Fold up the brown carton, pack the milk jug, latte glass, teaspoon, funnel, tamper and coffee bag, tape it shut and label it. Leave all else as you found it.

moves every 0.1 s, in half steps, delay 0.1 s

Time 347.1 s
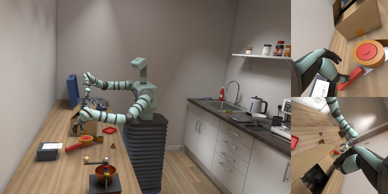C513 R385616685487598486538492408000t510537602i519539604m503542606e406601774 L397658594500600500581500441047t513491604i518431605m504431605e482625604

L502500503
L501528502
L501558502
L502570503
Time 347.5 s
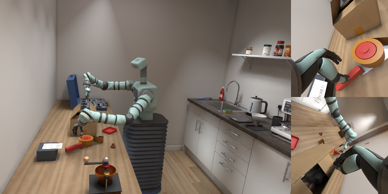C513 R385616685487598486538492408000t510537602i519539604m502542605e406601774 L397663594500600500581500441047t513491604i518431605m504431605e482626604

L504570502498498501500
L505564504
L503554505
L502544503
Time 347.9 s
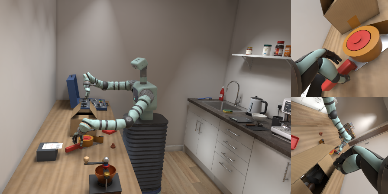C513 R385616685487598486538492408000t510537602i519539604m502542605e406601774 L398680594500600500581500442047t513491604i518431605m504431605e481633609

L502534503
L502516503
Rm501499500
hold
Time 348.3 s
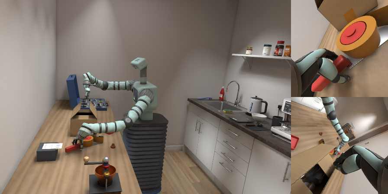C513 R385616685487598486538492408000t510537602i519539604m503542606e406601774 L398685594500600500581500442047t513491604i518431605m504431605e480635610

hold
L501496502
Lt500497500i500503500m500503500
Lt500494500i500505500m500505500
Li500505500
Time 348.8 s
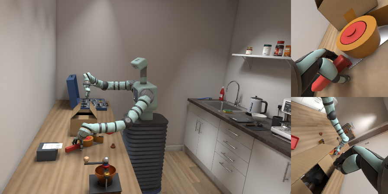C513 R385616685487598486538492408000t510537602i519539604m503542606e406601774 L398685594500600500581500442045t513490604i518432605m504432605e480635610

Lt500495500i500505500m500505500
Lt500496500i500505500m500505500
Lt500496500i500505500m500505500
Lt500496500i500505500m500505500
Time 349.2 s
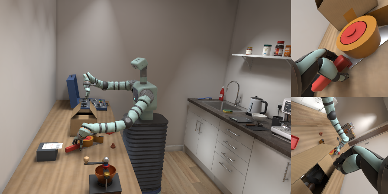C513 R385616685487598486538492408000t510537602i519539604m503542606e406601774 L398685594500600500581500442033t513484605i518438605m504438605e480635610

Lt500496500i500505500m500505500
Lt500496500i500505500m500505500
Lt500496500i500505500m500505500
Lt500496500i500505500m500505500
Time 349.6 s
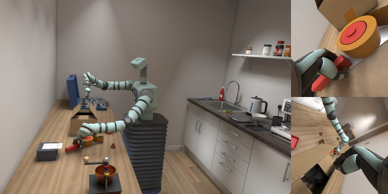C513 R385616685487598486538492408000t510537602i519539604m503542606e406601774 L398685594500600500581500442022t513479605i518444605m504444605e480635610

Lt500495500i500506500m500505500
Lt499500500i500504500m500499500
L504496502t501485495i499509496m500504498
L504498502t503470487i499518491m500509495
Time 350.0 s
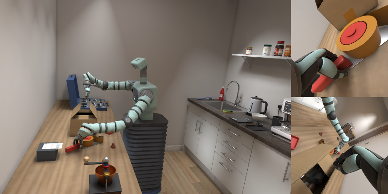C513 R385616685487598486538492408000t510537602i519539604m503542606e406601774 L398685594500600500581500442016t513477605i518449606m504447605e480635610

Lt505461478i499525486m500514493
L502496503t505465481m500511495
L502496503t503479488i499521489m501506498
Rm500499499 L502498503i499522488
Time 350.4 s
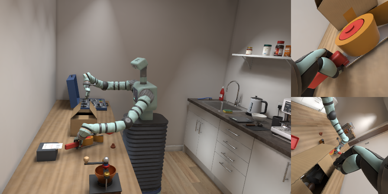C513 R385616685487598486538492408000t510537602i519539604m503542606e406601774 L398686594500600500581500442000t513461599i517455602m504458600e480635610

L502498503m500504498
L502498503t504478487i499523488m500505498
hold
L502498503
